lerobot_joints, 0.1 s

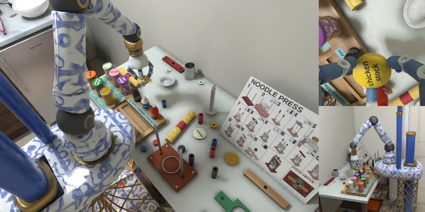R joints -29 23 -2 120 0 36 88, 412 174 153, 2 0 -100, 48 -88 1, 50, tips 0 -33 146, 29 17 146, -28 16 146. Torso joints 565. Base. Camera 41 -524 878, 34 54 -77, 77 -63 -10
{"j1.pos": -28.7, "j2.pos": 23.1, "j3.pos": -2.2, "j4.pos": 119.9, "j5.pos": 0.5, "j6.pos": 36.3, "j7.pos": 87.8, "grip.pos": 35, "thumb_x.pos": 0.0, "thumb_y.pos": -32.9, "thumb_z.pos": 145.8, "index_x.pos": 28.9, "index_y.pos": 16.8, "index_z.pos": 146.1, "middle_x.pos": -28.3, "middle_y.pos": 16.3, "middle_z.pos": 145.6, "t1.pos": 564.6, "forward.pos": 0.0, "left.pos": 0.0, "turn_left.pos": 0.0}

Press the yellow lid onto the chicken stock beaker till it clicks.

{"j1.pos": -34.0, "j2.pos": 18.4, "j3.pos": -0.9, "j4.pos": 123.7, "j5.pos": 0.1, "j6.pos": 37.7, "j7.pos": 92.7, "grip.pos": 25, "thumb_x.pos": 0.0, "thumb_y.pos": -13.8, "thumb_z.pos": 139.1, "index_x.pos": 4.5, "index_y.pos": 2.3, "index_z.pos": 135.3, "middle_x.pos": -5.3, "middle_y.pos": 3.3, "middle_z.pos": 135.5, "t1.pos": 564.6, "forward.pos": 0.0, "left.pos": 0.1, "turn_left.pos": 0.0}
